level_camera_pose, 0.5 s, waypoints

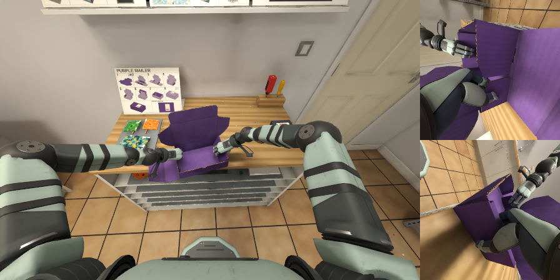R 61 637 444, -11 94 33, -96 -1 -28, 31, tips 13 16 105, 18 61 106, 3 58 105, -10 58 102. L -177 628 420, -16 79 59, -98 -7 -16, 0, tips 12 -34 104, 17 -44 105, 2 -42 104, -10 -41 102. Base. Head 0 50. Camera 1522, 0 77 64, 100 0 0
R515659361489594533404499472031t500500500i500500500m500500500r500500500 L456657355484579559402493484000t500500500i500500500m500500500r500500500 B500500500 E500500

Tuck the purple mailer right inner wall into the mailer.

R516663364487591540404499472000t504538485i499477492m500489496r500491499 L454660355484580558402492483000t506468480i499520489m503509496r500505498 E501500
